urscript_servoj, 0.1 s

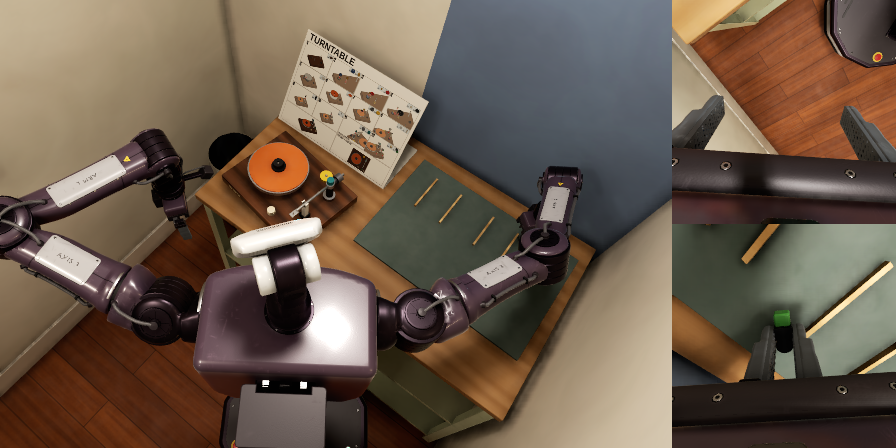R joints 93 65 -122 45 -69 21 -118, 454 -642 42, 0 -1 -100, -22 98 -1, 15. L joints 134 67 -128 124 -82 15 71, 391 291 188, 1 -1 -100, -95 -31 0, 110. Torso joints 754. Base. Camera -202 -37 1293, 47 -4 -88, 3 -100 6
servoj([1.6218, 1.1260, -2.1271, 0.7903, -1.1998, 0.3631, -2.0597]) # right
rq_move(220) # right
servoj([2.3310, 1.1619, -2.2373, 2.1661, -1.4346, 0.2592, 1.2469]) # left
rq_move(0) # left
set_torso([0.754])
set_base([0.000, 0.000, 0.0000])

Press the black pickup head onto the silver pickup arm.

servoj([1.7104, 1.2442, -2.0632, 1.0711, -1.2670, 0.2048, -1.9140]) # right
rq_move(237) # right
servoj([2.3036, 1.1309, -2.2228, 2.1432, -1.3946, 0.2750, 1.2187]) # left
set_base([0.000, 0.000, -0.0005])
